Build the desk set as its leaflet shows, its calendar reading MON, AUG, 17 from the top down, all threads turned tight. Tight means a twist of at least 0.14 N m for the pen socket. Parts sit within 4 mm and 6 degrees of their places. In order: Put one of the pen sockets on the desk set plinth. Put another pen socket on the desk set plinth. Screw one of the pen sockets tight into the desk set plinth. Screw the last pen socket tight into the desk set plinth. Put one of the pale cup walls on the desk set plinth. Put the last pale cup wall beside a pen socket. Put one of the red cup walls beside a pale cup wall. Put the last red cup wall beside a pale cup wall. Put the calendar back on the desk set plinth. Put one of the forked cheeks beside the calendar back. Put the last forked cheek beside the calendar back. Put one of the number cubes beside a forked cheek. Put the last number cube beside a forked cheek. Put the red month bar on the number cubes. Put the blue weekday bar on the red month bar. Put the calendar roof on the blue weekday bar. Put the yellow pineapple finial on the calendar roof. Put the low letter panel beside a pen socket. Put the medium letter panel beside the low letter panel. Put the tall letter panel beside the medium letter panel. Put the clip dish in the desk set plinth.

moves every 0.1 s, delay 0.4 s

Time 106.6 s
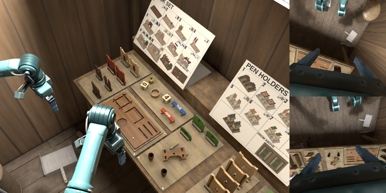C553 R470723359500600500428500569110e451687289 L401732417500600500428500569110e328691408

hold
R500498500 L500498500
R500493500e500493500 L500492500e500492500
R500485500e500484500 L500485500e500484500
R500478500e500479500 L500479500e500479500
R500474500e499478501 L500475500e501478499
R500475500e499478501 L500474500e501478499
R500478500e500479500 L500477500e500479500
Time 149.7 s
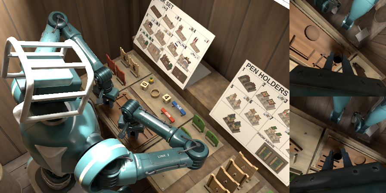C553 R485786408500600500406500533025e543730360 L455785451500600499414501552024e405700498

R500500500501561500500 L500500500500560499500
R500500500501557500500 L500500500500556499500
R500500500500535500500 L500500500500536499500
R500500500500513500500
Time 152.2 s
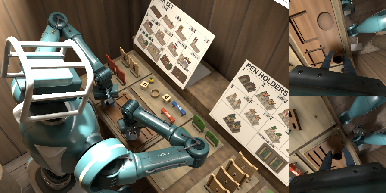C553 R485786408500600500410500457035e543727360 L455786451500600498403500476034e404701498

R500500500500439500500 L500500500500440501500e498503501
R500499500500440500500 L500500500500440501500
R500499500500440500500 L500500500500440501500
R500500500500439500500 L500500500500439501500e498504501
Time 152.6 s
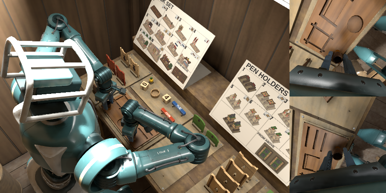C553 R485786408500600500489500401035e543722362 L455786451500600498469499405034e403704499

R500500500500439500500 L500500500500439501500
R500500500499440500500e500490503 L500500500500440502500
R501500500499440500500 L500500500500440502500
R500500500500440500500 L500500500500439501500e498503501
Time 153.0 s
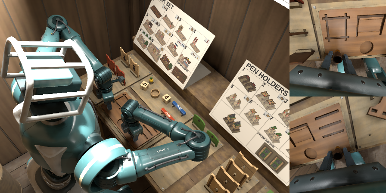C553 R485786408500600500571500429035e544718362 L455786451501600499555498416034e402705499

R500500500500444500500 L500500500500443501500
R500500500500464500500 L500500500500465500500
L500501500500487500500
R500500500500498500500
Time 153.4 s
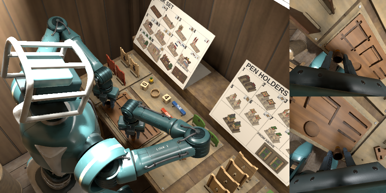C553 R485786408500600500599500511035e543714363 L455786451500600499600500491034e402707499

hold
R500500500500501500465 L500500500500501500466
R501500500500504500500 L500500500500504500500
R500500500500511500500 L500500500500511500500
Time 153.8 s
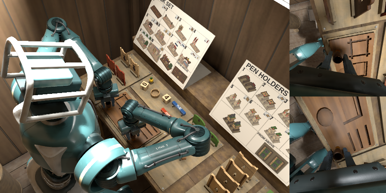C553 R485786408500600500591500542035e543713364 L455786451500600499597500523034e401708500

R500500500500529500500e500501500 L500500500500529500500e503496499
R500500500500546500500 L500500500500546499500
R500500500501554500500 L500500500500554499500
R500500500501556500500 L500500500500556499500e503493499
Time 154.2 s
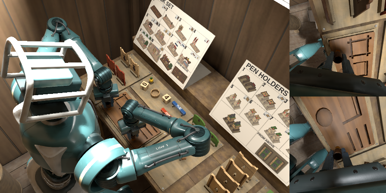C553 R485786408500600500593500538025e543713364 L455786451500600499598500518024e401708500

R500500500500557500500 L500500500500557499500
R500500500500557500500 L501500500500557498500
R500500500500556500500 L500500500500556498500
R500500500501556500500e500506498 L500500500500556499500e502495499
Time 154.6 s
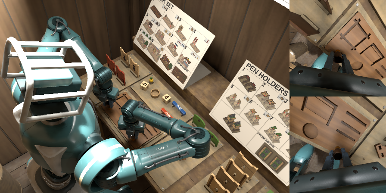C553 R485786408500600500593500462024e544716363 L455786451500600499583499444024e403706499

R500500500501556500500 L500500500500557499500
R500500500500557500500 L500500500500557499500e502494499
R500500500500557500500 L500500500500556499500
R500500500501556500500 L500500500500556499500
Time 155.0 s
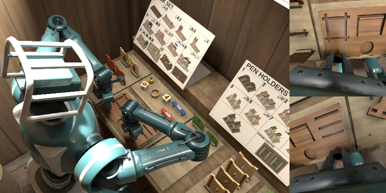C553 R485786408500600500534500406024e544720362 L455786451500600499514499401024e403704499

R500500500501556500500 L500500500500556499500e502495499
R500500500500556500500 L500500500500557499500
R500500500500556500500 L500500500500557499500
R500500500501557500500e499508497 L500500500500556498500e501495498
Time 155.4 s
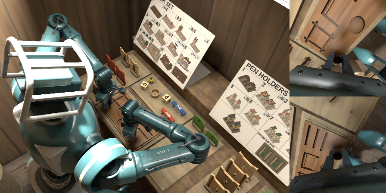C553 R485786408500600500462500408024e543722361 L455786451500600499444499417024e404703499

R500500500501557500500 L500500500500556498500
R500500500500557500500 L500500500500556499500
R500500500500557501500 L500500500500557499500e503495498
R500500500501557500500 L500500500500557499500
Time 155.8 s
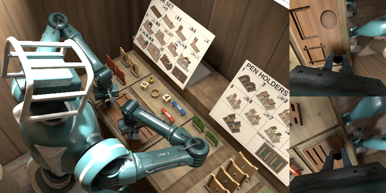C553 R485786408500600500403500476024e543728360 L455786451500600499400500497024e405701498

R500501499500557500500e498509498 L500500500500557499500
R500501500500553500500 L500500500500553499500
R500500500500534500500 L500500500500534500500
R500500500 L500500500500513500500
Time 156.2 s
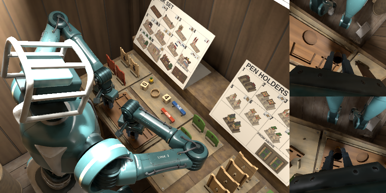C553 R485786408500600500417500556025e542733359 L455786451500600499430501572024e405699498

R500500500500502500500
hold
hold
R500500500500514500500 L500500500500514500500
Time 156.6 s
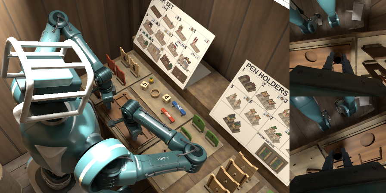C553 R485786408500600500455500589025e542735358 L455786451500600498474502597024e405698498

R500500500500526500500 L500500500500527499500e503496498
R500500500500520500500 L500500500500520499500
L500500500501508500500
hold
R500500500501501500500
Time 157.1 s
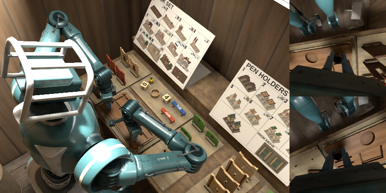C553 R485786408500600500468500595024e541736358 L455786451500600498488502599024e406697498

hold
R500500500500501500500
R500500500500503500500 L500500500500503500500
R500500500500515500500 L500500500500515500500
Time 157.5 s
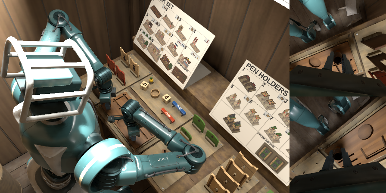C553 R485786408500600500479500598024e541737358 L455786451500600499500501600024e406697497

R500500500500526500500 L500500500500526499500
R500500500500520500500 L500500500500520499500
R500500500500508500500 L500500500500508500500
hold
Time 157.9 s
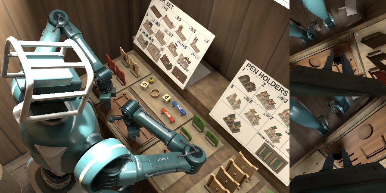C553 R485786408500600500483500599025e541737358 L455786451500600499504501600024e406697497

hold
R500500500500500500511 L501500500500500500511
hold
hold
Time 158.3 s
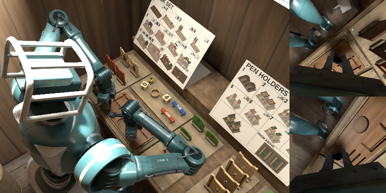C553 R485786408500600500506500600025e540739358 L455786451500600499526501597025e406697497

hold
R500498500 L499498500
R500489500 L499488500
R501479499500498500500 L501478502500498500500
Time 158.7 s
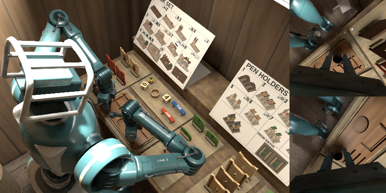C553 R485786408500600500506500600036e540739358 L455786451500600499526501596035e406697497

R506474495500488500500 L507475514500490500500
R513474492500476500500 L514477527500479500500
R516479490500465500500 L518482535500467500500e489492498
R517485489499458500500 L518488536500459501500e495493498
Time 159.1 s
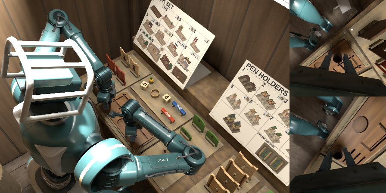C553 R485783408500600500506500600036e541737358 L455782451500600499526501597035e404694497

R517488489499455500500 L518491535500455501500e498496499
R517489490500455500500 L517493533500454500500e500498499
R516490490500455500500 L516494532501454500500e503498499
R516491490500455500500 L515495531501455501500e505497499
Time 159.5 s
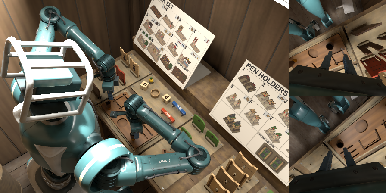C553 R491773405500600501466500594036e545729352 L461774463501600499489501599035e399691497

R516491490500455499500 L515496531500455501500e507497499
R516492490499455499500 L515496531500454500500e509497498
R516491490499455500500 L515496531501454500500
R517491489500455500500 L516496532501454500500
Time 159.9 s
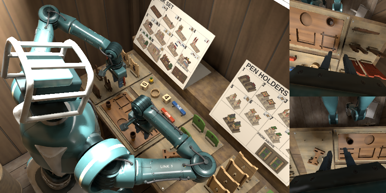C553 R498769400500600501415500553036e547725342 L468770477501600499428501570035e400690496

R519490487500455500500 L517497534500455500500
R520490487500458500500 L518498536500456500500
R519491488500469500500 L518499535501461501500e518510499
R517493489499482500500e497492482 L516501532501469501500
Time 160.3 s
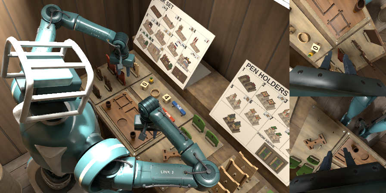C553 R505765396500600500401500489036e547721333 L474769490501600500400501509035e404689496

R510496494499492500500 L512505525500482500500
L509507518500493499500
R500501500 L505505509
L502501503
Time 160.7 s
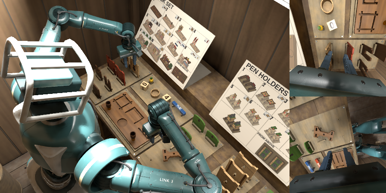C553 R513761390500600501420500440036e546719323 L482768505499600500414499449035e412693495

hold
hold
R500500500 L499509501501500500500
L498517501
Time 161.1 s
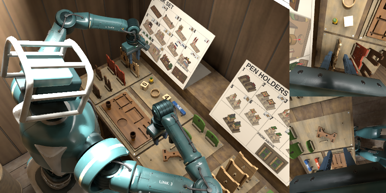C553 R515760389500600500423500437036e546718322 L485770512500600499420500440035e415695495

L498521500
L499518500
L500511500
L500504500
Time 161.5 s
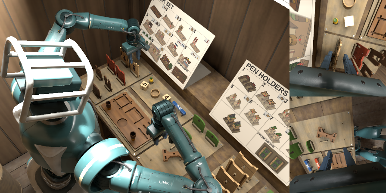C553 R515760389500600500422500437036e546718322 L485771512500600500420500440035e415695495

hold
hold
L500500500500501500464
hold
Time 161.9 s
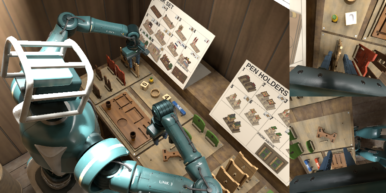C553 R515760389500600500422500437036e546718322 L485778512500600500420500440035e416699496

hold
hold
hold
hold
hold
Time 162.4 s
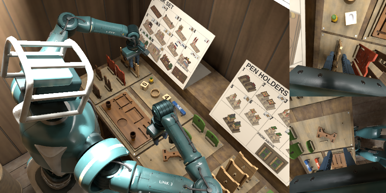C553 R515760389500600500422500437036e546718322 L485778512500600500419500441017e416699496

hold
L500494500
L500483500
L499470495
L498460487
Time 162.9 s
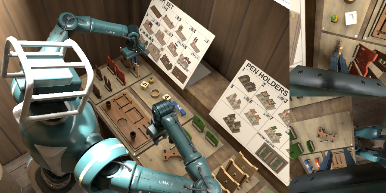C553 R515760389500600500422500437036e546718322 L485778512500600500419500441005e416699496

L496456476
L494459466
L492466458
L491473453e490477493
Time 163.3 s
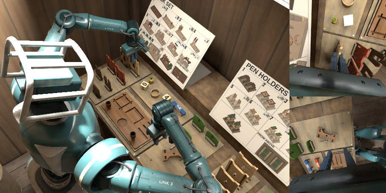C553 R515760389500600500422500437036e546718322 L484767510500600501419501441005e413693495

L491483449
L490495446
L491512450
L492529458
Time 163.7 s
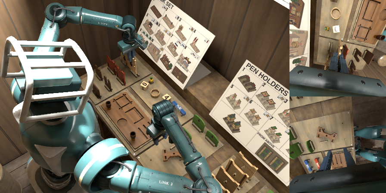C553 R515760389500600500422500437036e546718322 L482753495500600501419501441005e408686494

L494539469
L497541481e514510501
L499536491
L499528496
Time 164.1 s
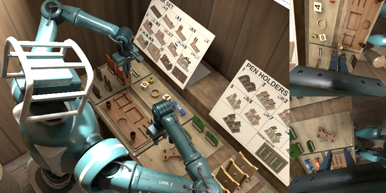C553 R515760389500600500422500437036e546718322 L477756472500600501419501441005e408681492

L499518499
L500508500
hold
hold
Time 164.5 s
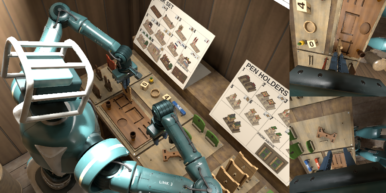C553 R515760389500600500422500437036e546718322 L476770466500600501419500441005e413684492

hold
L500502500
L500505500
L500507501
L500507501
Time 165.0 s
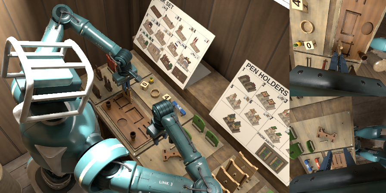C553 R515760389500600500422500437036e546718322 L476773466500600501419500441005e414687493

L500507500
L500507500501500500500
hold
hold
